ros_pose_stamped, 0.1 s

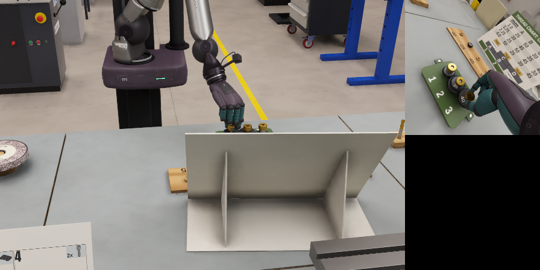R 405 292 62, 0 0 -100, 86 52 0, 11, tips 15 28 125, 16 63 126, 7 45 69, -10 42 62, -21 41 55. Base. Camera 1657 87 699, -88 8 -47, 9 100 0
pose: {position: {x: 0.4050, y: 0.2917, z: 0.0623}, orientation: {x: -0.491, y: -0.871, z: 0.000, w: 0.000}}
gripper: {position: 0.0107}
thumb: {thumb_x: 0.0152, thumb_y: 0.0279, thumb_z: 0.1246}
index: {index_x: 0.0156, index_y: 0.0625, index_z: 0.1255}
middle: {middle_x: 0.0070, middle_y: 0.0448, middle_z: 0.0694}
ring: {ring_x: -0.0099, ring_y: 0.0420, ring_z: 0.0620}
little: {little_x: -0.0211, little_y: 0.0406, little_z: 0.0555}
base: {forward: 0.0000, left: 0.0000, turn_left: 0.000}

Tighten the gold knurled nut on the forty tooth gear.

pose: {position: {x: 0.4044, y: 0.2929, z: 0.0623}, orientation: {x: -0.491, y: -0.871, z: 0.000, w: 0.000}}
gripper: {position: 0.0172}
thumb: {thumb_x: 0.0132, thumb_y: 0.0239, thumb_z: 0.1246}
index: {index_x: 0.0166, index_y: 0.0675, index_z: 0.1255}
middle: {middle_x: 0.0070, middle_y: 0.0447, middle_z: 0.0686}
ring: {ring_x: -0.0101, ring_y: 0.0419, ring_z: 0.0613}
little: {little_x: -0.0207, little_y: 0.0406, little_z: 0.0555}
